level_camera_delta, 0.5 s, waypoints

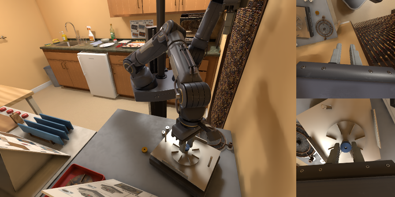R 113 429 312, 0 100 0, -84 0 -55, 28. L 316 97 609, 1 100 0, 63 0 77, 20. Base. Camera 539, -3 56 83, 100 6 0

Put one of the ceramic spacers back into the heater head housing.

R500482501500499500510 L500500500500500500500 B500500500
